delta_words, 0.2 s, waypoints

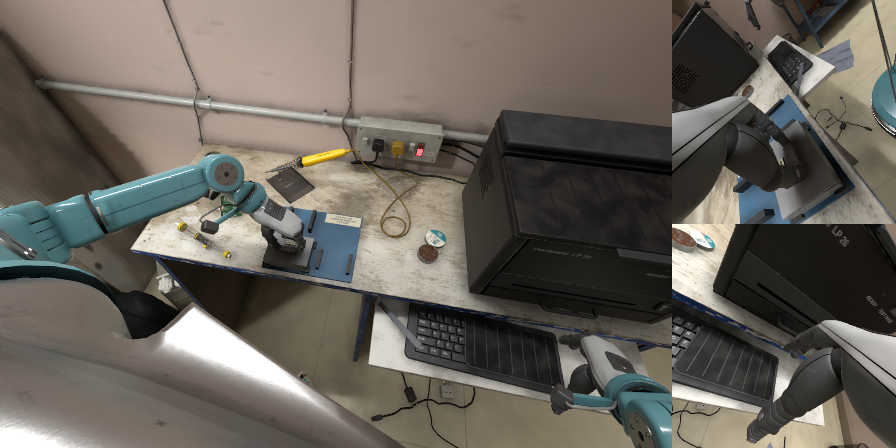R 381 559 106, 0 100 0, 52 0 85, 96, tips 15 -12 123, 21 106 124, 4 106 125. L -107 579 364, -1 100 1, -98 -1 17, 19, tips 15 -23 124, 16 -69 125, 7 -44 63. Base. Head 31 53. Camera 627, 0 80 60, 100 0 0

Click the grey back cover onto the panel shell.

R right 0 L down 3 close 15t501487497i501512497m500500500 B500500500
